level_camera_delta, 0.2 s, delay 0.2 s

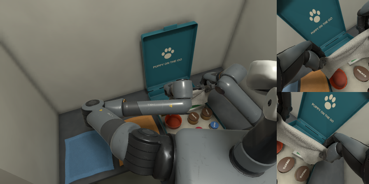R 292 730 609, -3 100 -2, -31 1 95, 1, tips 17 41 122, 25 59 124, 6 58 123, -14 42 57. L 119 715 555, 7 100 2, 32 0 -95, 0, tips 18 -43 121, 25 -61 124, 6 -58 123, -14 -42 56. Base. Camera 930, -7 76 64, 100 9 0

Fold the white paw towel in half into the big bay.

R492500497500500500499t502518493i499489496m500492497r500500500 L492500498500500500499t502485493i499512496m500509496r500500500 B500500500
